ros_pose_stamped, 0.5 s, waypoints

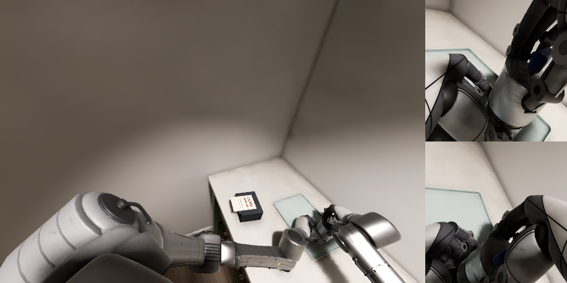R 653 -179 99, -1 1 -100, 98 18 -1, 52, tips 13 14 134, 25 79 136, 7 85 135, -10 81 131. L 649 -178 29, 38 -75 -54, -89 -46 0, 34, tips 13 -15 134, 16 -82 135, 7 -48 68, -11 -46 60. Base. Camera 126 49 752, 65 48 -59, 59 -80 0
right_pose: {position: {x: 0.6526, y: -0.1785, z: 0.0990}, orientation: {x: -0.641, y: -0.768, z: -0.002, w: 0.006}}
right_gripper: {position: 0.0520}
right_thumb: {thumb_x: 0.0125, thumb_y: 0.0135, thumb_z: 0.1339}
right_index: {index_x: 0.0249, index_y: 0.0786, index_z: 0.1357}
right_middle: {middle_x: 0.0068, middle_y: 0.0849, middle_z: 0.1347}
right_ring: {ring_x: -0.0104, ring_y: 0.0809, ring_z: 0.1313}
left_pose: {position: {x: 0.6494, y: -0.1775, z: 0.0291}, orientation: {x: 0.749, y: -0.458, z: 0.410, w: 0.250}}
left_gripper: {position: 0.0338}
left_thumb: {thumb_x: 0.0128, thumb_y: -0.0150, thumb_z: 0.1338}
left_index: {index_x: 0.0159, index_y: -0.0818, index_z: 0.1352}
left_middle: {middle_x: 0.0068, middle_y: -0.0483, middle_z: 0.0682}
left_ring: {ring_x: -0.0113, ring_y: -0.0462, ring_z: 0.0600}
base: {forward: 0.0000, left: 0.0000, turn_left: 0.000}

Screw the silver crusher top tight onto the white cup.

right_pose: {position: {x: 0.6602, y: -0.1853, z: 0.0968}, orientation: {x: -0.956, y: -0.293, z: 0.000, w: 0.000}}
right_gripper: {position: 0.0367}
right_thumb: {thumb_x: 0.0094, thumb_y: 0.0331, thumb_z: 0.1309}
right_index: {index_x: 0.0233, index_y: 0.0677, index_z: 0.1337}
right_middle: {middle_x: 0.0069, middle_y: 0.0795, middle_z: 0.1343}
right_ring: {ring_x: -0.0100, ring_y: 0.0774, ring_z: 0.1311}
left_pose: {position: {x: 0.6497, y: -0.1770, z: 0.0300}, orientation: {x: 0.749, y: -0.457, z: 0.410, w: 0.249}}
left_gripper: {position: 0.0185}
left_thumb: {thumb_x: 0.0108, thumb_y: -0.0523, thumb_z: 0.1239}
left_index: {index_x: 0.0205, index_y: -0.0477, index_z: 0.1250}
left_middle: {middle_x: 0.0068, middle_y: -0.0478, middle_z: 0.0686}
left_ring: {ring_x: -0.0113, ring_y: -0.0457, ring_z: 0.0602}
base: {forward: 0.0000, left: 0.0001, turn_left: 0.000}
